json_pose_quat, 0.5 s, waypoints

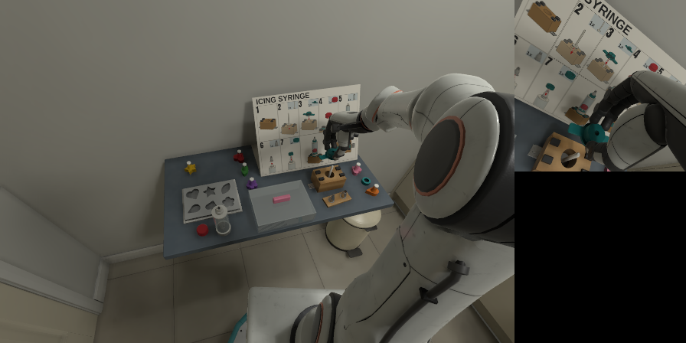R 612 -93 148, 0 0 -100, 99 17 0, 28, tips 20 41 176, 35 90 178, 8 91 178, -14 61 80, -31 59 72. Base. Head 2 50. Camera 19 158 719, 65 2 -76, 3 -100 0
{"arm": {"position": [0.612, -0.093, 0.148], "rotation": [0.002, 0.646, 0.763, 0.000], "gripper": 0.028, "thumb": [0.020, 0.041, 0.176], "index": [0.035, 0.090, 0.178], "middle": [0.008, 0.091, 0.178], "ring": [-0.014, 0.061, 0.080], "little": [-0.031, 0.059, 0.072]}, "base": [0.000, 0.000, 0.000], "head": [0.029, 0.864]}

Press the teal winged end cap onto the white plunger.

{"arm": {"position": [0.590, -0.094, 0.143], "rotation": [0.001, 0.666, 0.746, -0.002], "gripper": 0.013, "thumb": [0.024, 0.066, 0.169], "index": [0.032, 0.075, 0.173], "middle": [0.009, 0.080, 0.173], "ring": [-0.015, 0.060, 0.079], "little": [-0.030, 0.059, 0.072]}}
